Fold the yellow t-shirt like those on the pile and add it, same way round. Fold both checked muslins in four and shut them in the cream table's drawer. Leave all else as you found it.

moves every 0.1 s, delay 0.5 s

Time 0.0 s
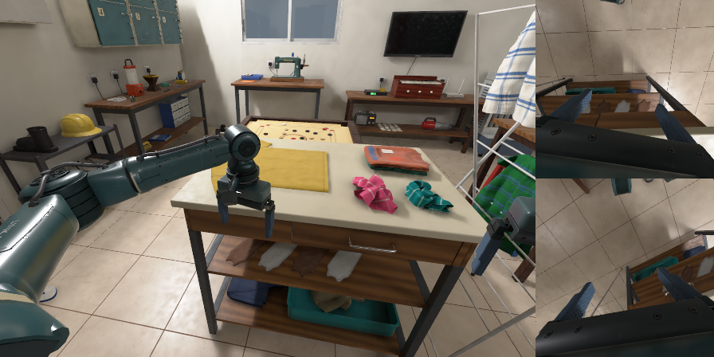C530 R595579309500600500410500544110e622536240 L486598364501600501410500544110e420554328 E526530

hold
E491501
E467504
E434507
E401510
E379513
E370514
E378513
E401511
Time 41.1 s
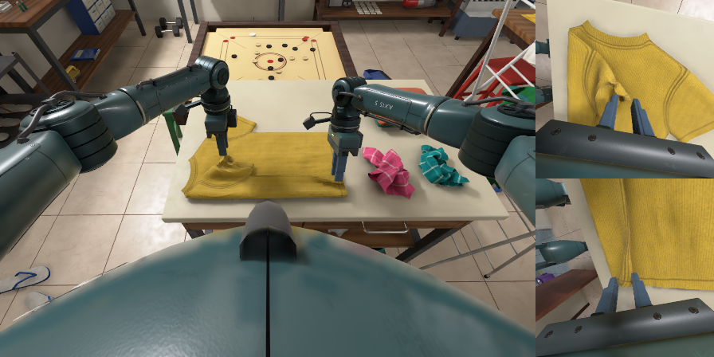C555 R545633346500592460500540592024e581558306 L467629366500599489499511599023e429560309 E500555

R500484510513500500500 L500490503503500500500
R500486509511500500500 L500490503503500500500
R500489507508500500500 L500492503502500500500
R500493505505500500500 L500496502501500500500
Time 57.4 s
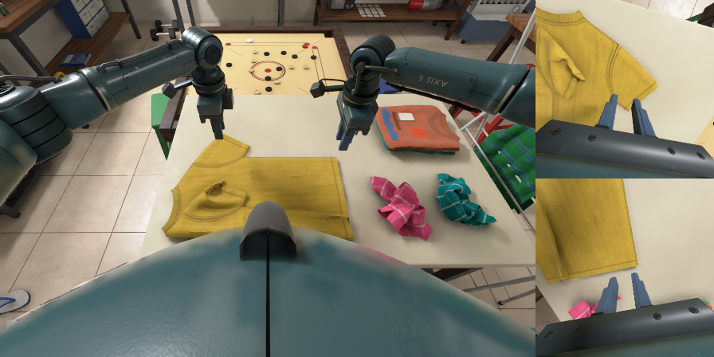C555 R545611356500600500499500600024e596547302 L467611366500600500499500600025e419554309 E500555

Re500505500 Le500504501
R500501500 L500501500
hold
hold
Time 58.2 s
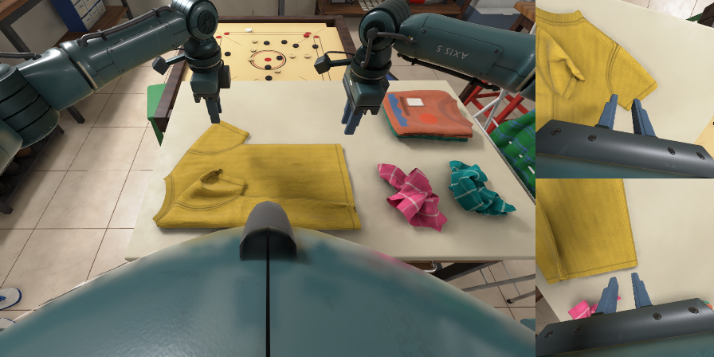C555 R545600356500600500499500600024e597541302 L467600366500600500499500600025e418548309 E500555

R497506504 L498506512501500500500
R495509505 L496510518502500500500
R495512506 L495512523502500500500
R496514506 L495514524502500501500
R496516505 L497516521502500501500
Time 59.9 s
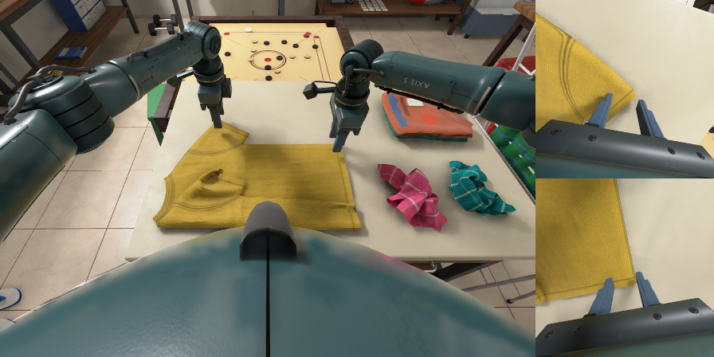C555 R542617359500600500499500600038e591549304 L464616382500600504500496600042e433553312 E500555

R500514502 L500512503
R500508501 L499508501
L499505501
R500504500
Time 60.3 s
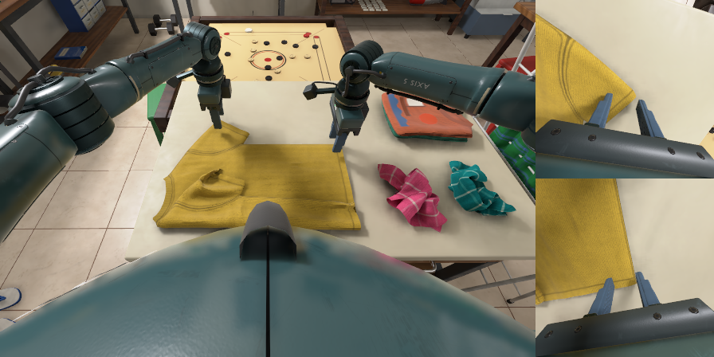C555 R542619360500600500499500600038e591550305 L464618382500600504500496600042e435554312 E500555

hold
R500504500500500500496 L499505500500499500496
hold
R500504500500500500496 L500505501501500500496
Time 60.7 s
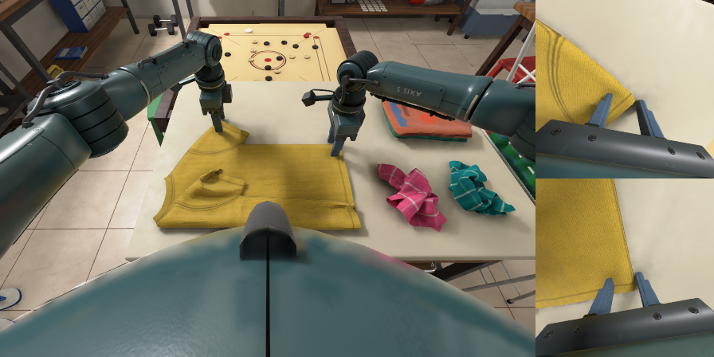C555 R542622361500600500499500600038e590552305 L464621384500600505500495600043e438555312 E500555

hold
R500504501500500500496 L499505501500500500496
hold
R501504500501500500496 L499505501501500501496
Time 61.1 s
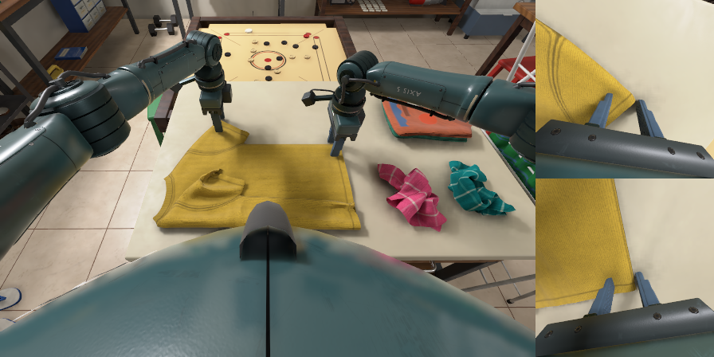C555 R542622360500600500499500600034e589552305 L464621383500600504499496600039e438555312 E500555

hold
R501504501500500500496 L500505501500500500496
hold
R500504500500500500496 L500505501500500500496
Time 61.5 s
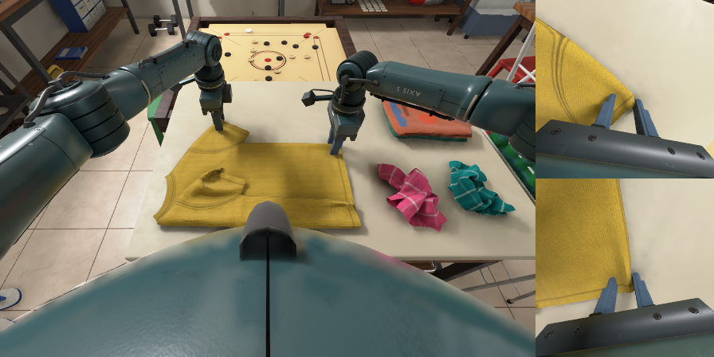C555 R542622361500600499499501600027e589552305 L464621384500600504499496600031e438555312 E500555

hold
R501504500500500500496 L500504500501500500496
hold
R501504501500500500497 L499505501500500500496
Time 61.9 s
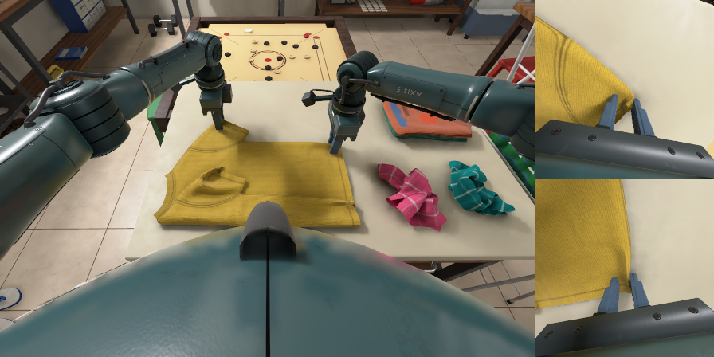C555 R542622361500600500499500600020e590552305 L464621384500600504500496600024e439555312 E500555

hold
R501504500500500500497 L500504500500499500497
hold
R501504500500500499497 L499504500500500500497
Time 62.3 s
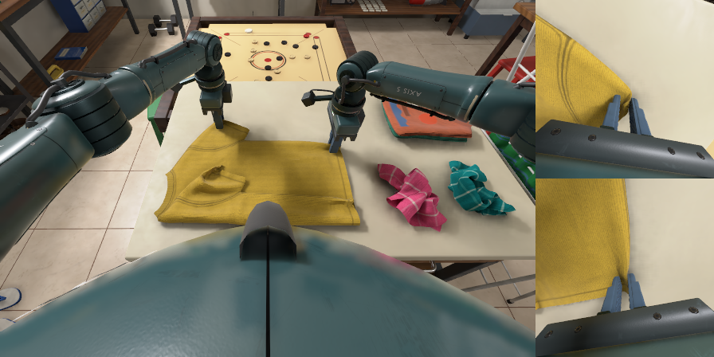C555 R542622360500600500499500600012e590552305 L464621384500600504500496600016e438555312 E500555

hold
L500504501500500500497
hold
hold
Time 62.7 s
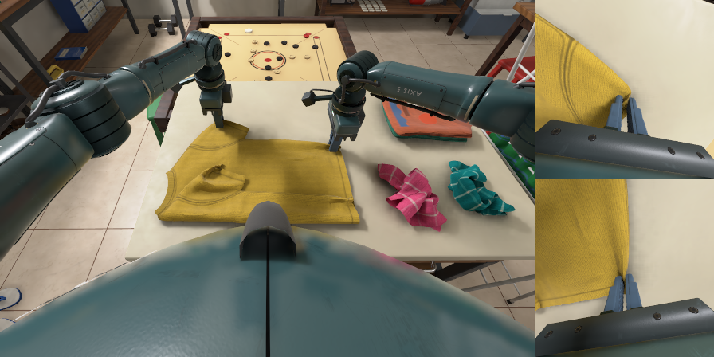C555 R542622360500600500499500600005e590552305 L464621384500600504499496600010e438555312 E500555

R500504501500501500506
hold
L499504500500500500506
R501504500
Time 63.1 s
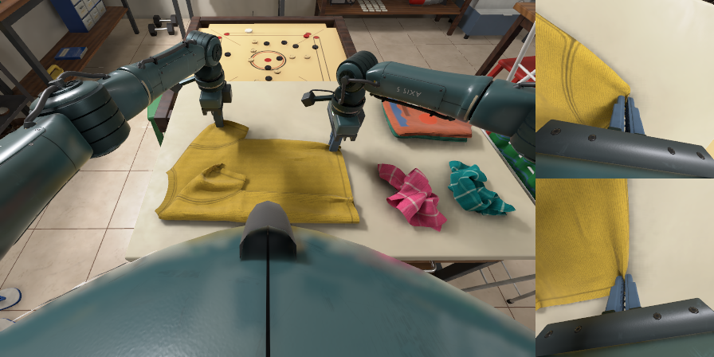C555 R542622360500600500499500600004e590552305 L464621384500600504499496600003e438555312 E500555

hold
hold
hold
hold
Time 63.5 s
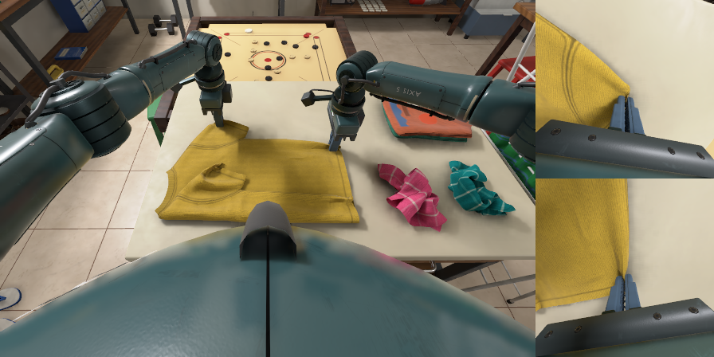C555 R542622361500600500499500600004e589552305 L464621384500600504500496600003e438555312 E500555

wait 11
R501501499499500500490 L500498499500500501490
R501498499 L500491498
R500493499500500500500 L499481496501500500500
R500489499501500500500 L500474494502500499500
R500490498504500500500 L500474492504499500500e472491498
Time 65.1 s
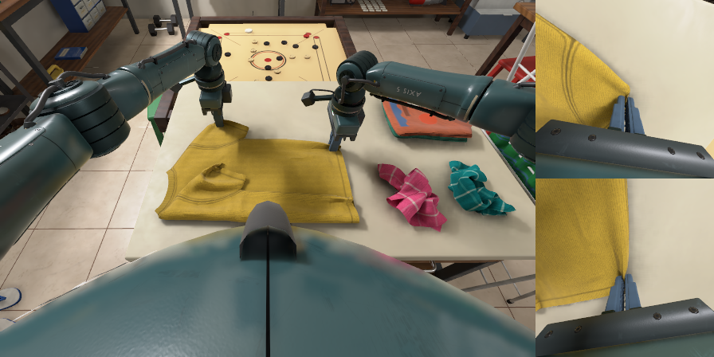C555 R542622361500600501499499600004e590552305 L464621384500600504500496600004e438555312 E500555

R500492497506500500500 L500476490505499500500e471491497
R501493496506500500500 L500478487506500500500e470492495
R500493496506500500500 L500479485506500500500
R500494496506500500500 L500480483506500500500
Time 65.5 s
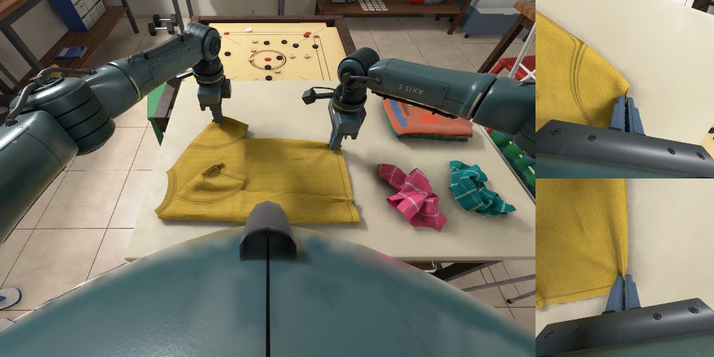C555 R542620360500600501499499600004e591550305 L464614382500600506500494600003e430553311 E500555

R500494495506500500500 L500481482506500499500
R501495495506500500500 L500484480506500499500
R500496495506500500500 L501486478506500500500
R500496494506500500500 L500488477506501501500
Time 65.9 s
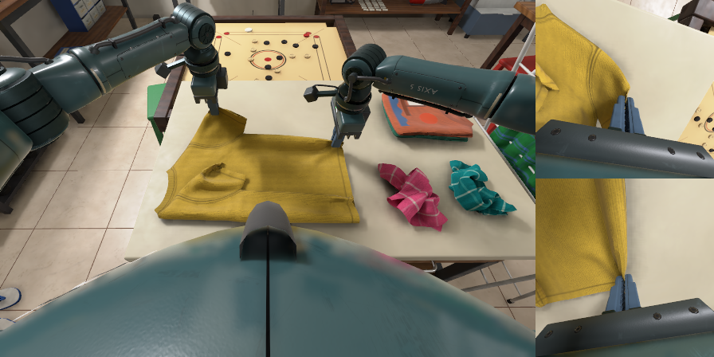C555 R542616358500600510499490600003e596548302 L464603376499599515499485599003e417549309 E500555

R500497493506500500500 L500489477506500500500
R500498493506500500500 L500492476506500500500
R500498493506500500500 L501494475505500500500
R500498493506500500500 L501496475505500500500
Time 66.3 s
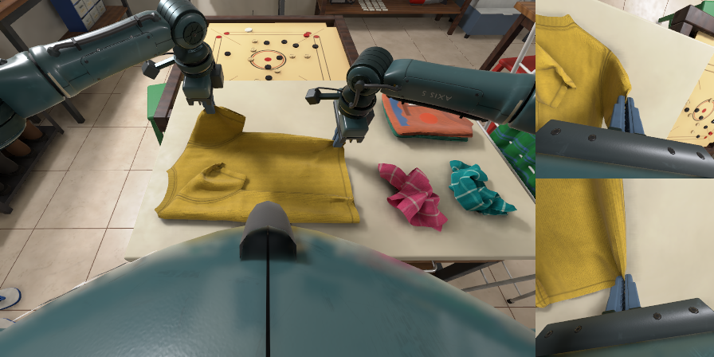C555 R542613356500598519499481598003e600547299 L464596367500597525499475597003e407547305 E500555

R500499493506500500500 L500497475506500500500
R500500494506500500500 L500500474506500500500
R500500493506500500500 L500502474506500500500
R501501493506500500500 L500503475505500500500
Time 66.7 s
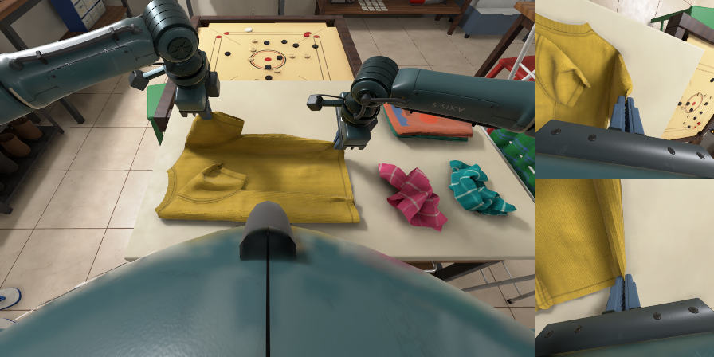C555 R542612353500596529499471596003e604547297 L464592356500594534499466594003e399547301 E500555

R500502493506500500500e506500495 L500505476505500500500e491502492
R500503494506500500500e505500495 L500508476506500500500e493503493
R500502494507500500500 L500510477507500500500
R500503494507500500500 L500512478506500501500
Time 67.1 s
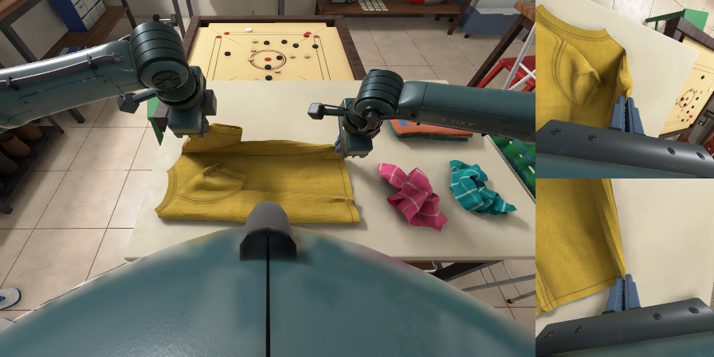C555 R542612350500593537499463593003e607548294 L464591345500590543499457590003e394548297 E500555

R500504494507500501500 L500514478506500501500
R500505495506500501500 L500516480507500500500
R500505495507500500500 L500518481507500500500
R500506496507501500500 L500520484507500500500
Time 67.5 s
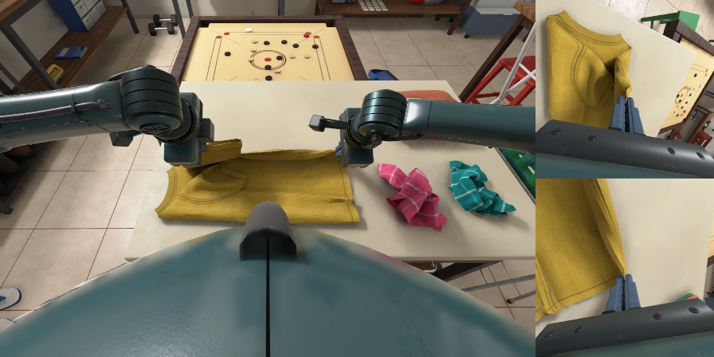C555 R542613347500589546499454589003e609549292 L464595334500586551499449586003e390551293 E500555

R500506497507500500500 L501522487507500500500
R501507498508500500500 L500523490507500500500
R500506498508500500500 L500523493507501500500
R500505498506500500500 L500518495506501500500
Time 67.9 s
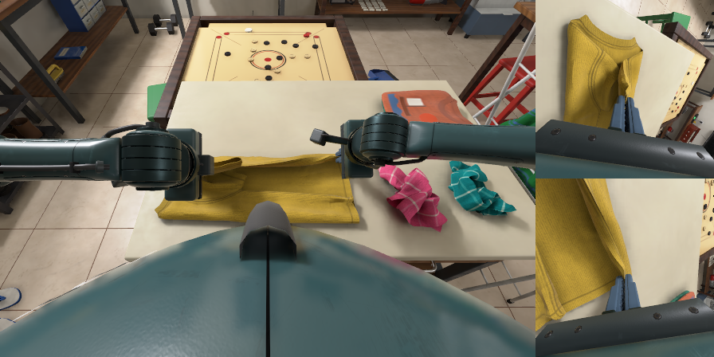C555 R542615345499583555499445583003e611551289 L464602325499580560499440580003e390557290 E500555

R500504499504500500500 L500513497504500500500
L500507499502500500500
hold
hold
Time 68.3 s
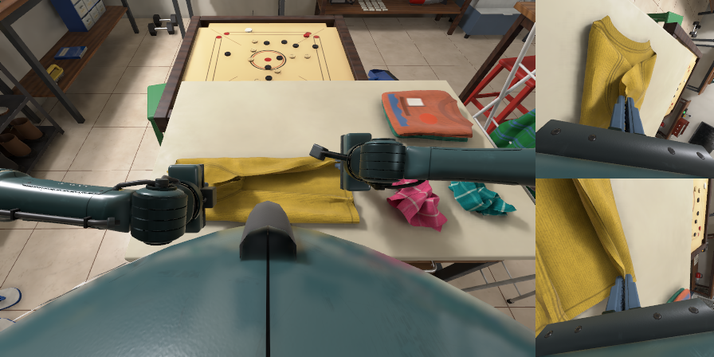C555 R542618343499577564499436577003e611555287 L464612320499574568500432574003e390564287 E500555

hold
hold
hold
hold
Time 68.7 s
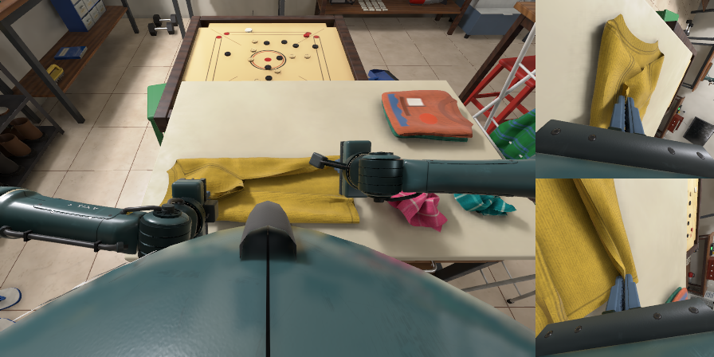C555 R542619343499574567499433574003e612556286 L464615319500571570500430571003e390567286 E500555

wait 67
R500500500500500500522 L500500500501500500523
hold
L500500500500500500500
hold
hold
hold
hold
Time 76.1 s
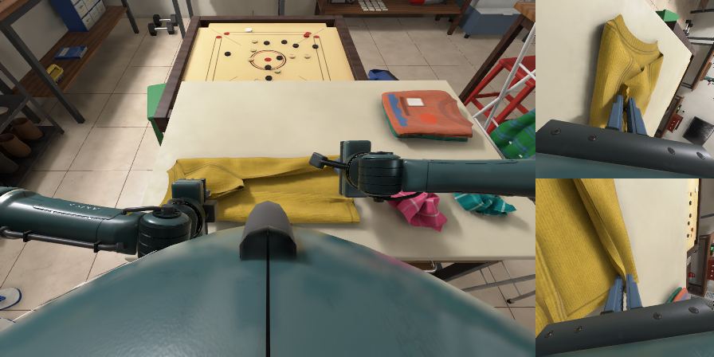C555 R542619343499574567499433574015e612556286 L464615319500570571500429570017e390567286 E500555

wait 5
R500499495499500500500 L500497496497500500500
R501495490497500500500 L500493491494500500500
R501490487495500500500 L500489488492500500500
R500487485493500500500 L500486487489500500500e500489506
R500486483491500500500 L500485488487500500500e501486508
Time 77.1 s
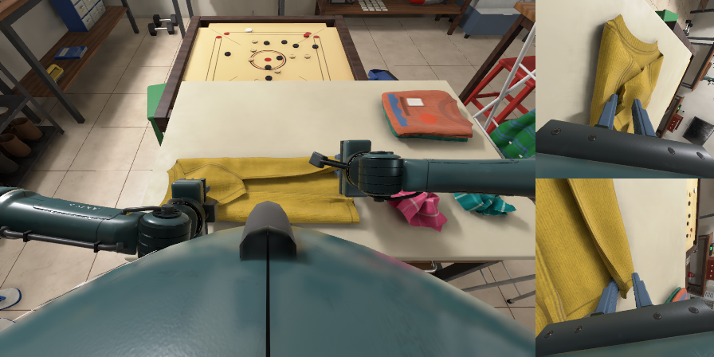C555 R542618343499574567499433574025e612556286 L464615319500571571500429571026e390567286 E500555

R500485485489500499500 L499486489486499500500
R500484491488500499500 L493487492487500500500
R500483497488500500500e499482506 L487488495488500500500
R500482500488500500500 L483489497488500500500
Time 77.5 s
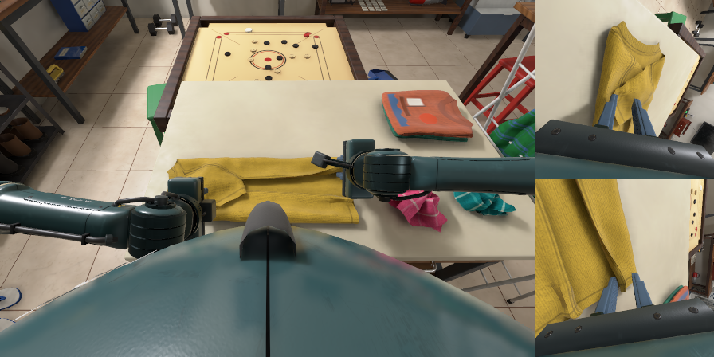C555 R542614338499579562499438579025e613554285 L464610314500579561500439579026e390564287 E500555

R500483501487500500500 L482489497488500500500
R500483501487500500500 L481488497488500500500
R500482501487500500500 L481488498488500500500
R499481501487500500500 L482489497488500500500
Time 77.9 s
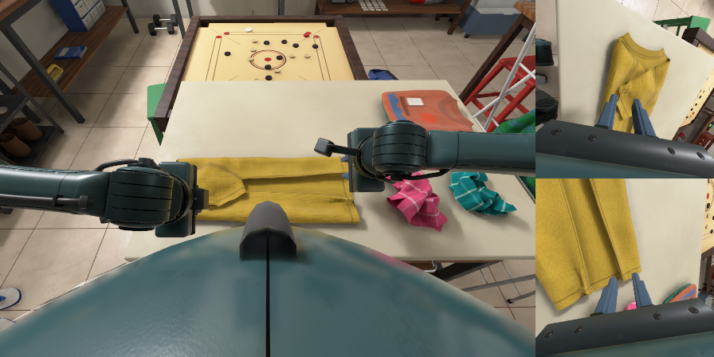C555 R543607333500588547499453588025e614547287 L461604311500589545499455589026e386557287 E500555

R499482501488500500500 L483489497489500500500
R500487501491500499500 L486491498492500500500
R501491500494500499500 L490494499494500500500
R500495500497500500500 L495497499
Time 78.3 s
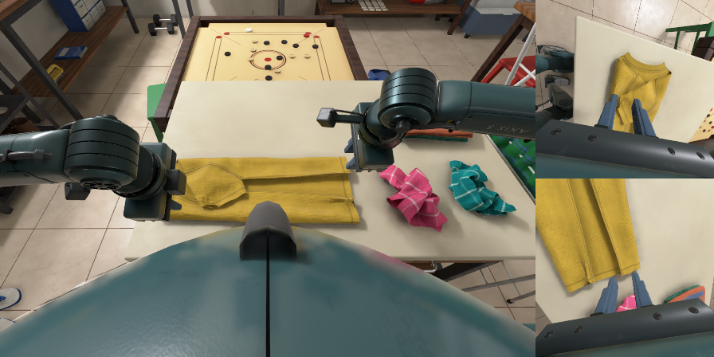C555 R543599334500596529499471596025e612541290 L453599310500596528500472596026e379550281 E500555

hold
hold
hold
B500501499
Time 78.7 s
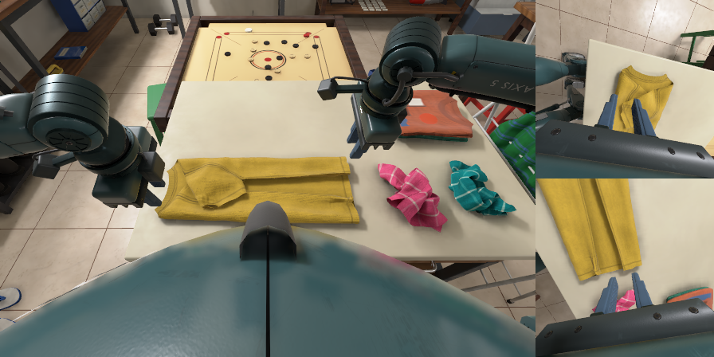C555 R542593334500599515499485599025e609538293 L447595308500599515500485599026e376546277 E500555

B499506496
B498512492
B496518489
B495522486
B495527482
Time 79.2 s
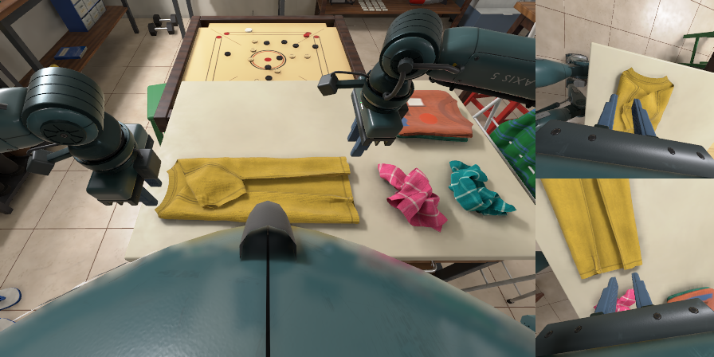C555 R542593334500599514499486599025e609538293 L447595308500599514500486599026e375546277 E500555

B494530480
B494533478
B494535477
B494535477
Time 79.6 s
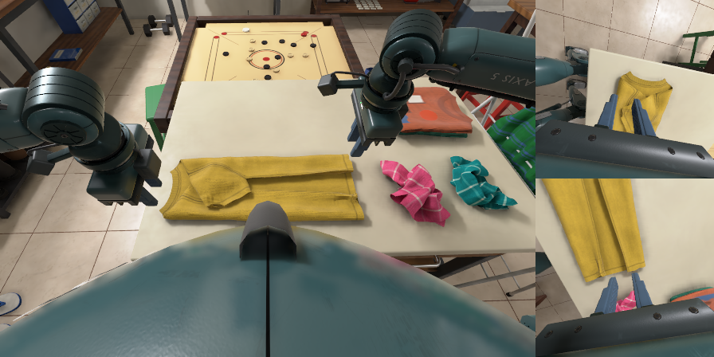C555 R542593334500599514499486599025e609538293 L447595308500599514500486599026e375546277 E500555

B493533478
B494531479
B495528481
B495525484
